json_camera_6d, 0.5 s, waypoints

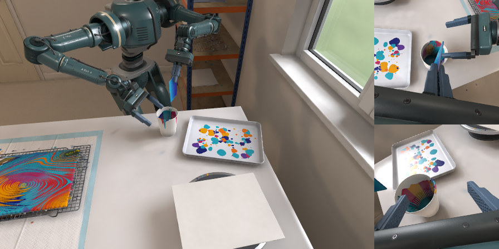R -138 -43 1028, 78 60 17, -33 63 -70, 110. L -57 -195 1046, -25 97 5, -93 -26 26, 1. Camera 1634, 1 -75 -66
{"right": {"position": [-0.138, -0.043, 1.028], "rotation": [0.530, -0.489, -0.693, -0.330, 0.633, -0.700], "gripper": 0.110}, "left": {"position": [-0.057, -0.195, 1.046], "rotation": [-0.266, -0.023, -0.964, -0.930, -0.257, 0.263], "gripper": 0.001}}

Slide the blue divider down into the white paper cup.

{"right": {"position": [-0.156, -0.006, 0.959], "rotation": [0.543, -0.306, -0.782, -0.578, 0.540, -0.612], "gripper": 0.110}, "left": {"position": [-0.086, -0.139, 1.005], "rotation": [-0.264, -0.033, -0.964, -0.930, -0.255, 0.264], "gripper": 0.000}}
